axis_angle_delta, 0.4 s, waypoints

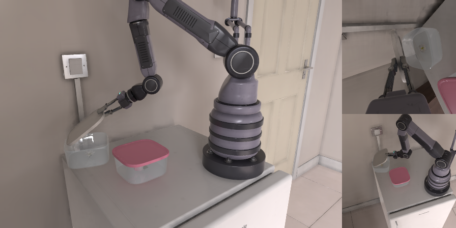R 439 6 1019, 87 2 -50, -48 -23 -85, 8. Camera 98 778 1268, 13 -94 -30, -99 -14 -1

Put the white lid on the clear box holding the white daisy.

position: 0.1 0.1 -1.3; rotation: -0.09 -0.93 -0.34 1.4; gripper: 0.1
